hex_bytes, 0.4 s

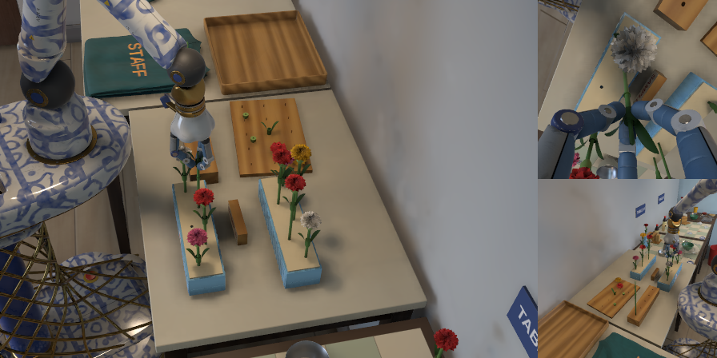R -112 1014 1030, 5 100 1, 97 -5 23, 8, tips 0 -11 146, 11 7 146, -11 6 146. Base. Camera 1225, 3 72 70, 100 -4 0

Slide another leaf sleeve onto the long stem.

8017E596D7F27FD800FFF800800800800800800800800800800800800
